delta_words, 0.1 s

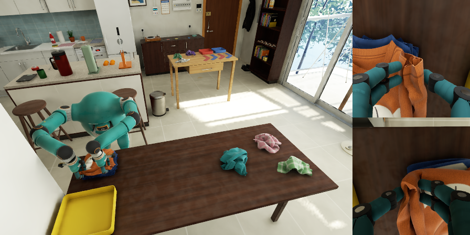R -609 875 698, -6 97 22, -19 -23 95, 19, tips 0 -18 144, 12 18 146, -12 18 145. L -470 872 730, -5 97 24, 20 24 -95, 27, tips 0 22 145, 12 -22 146, -12 -21 146. Base. Camera 959, -3 58 82, 100 5 0

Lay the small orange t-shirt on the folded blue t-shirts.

R up 17 near 1 tipnear 4 tipright 1 open 1t500499500i500500501m500500500 L right 1 up 17 tipnear 4 tipright 1t500500500i500500500m500500501 B500500500
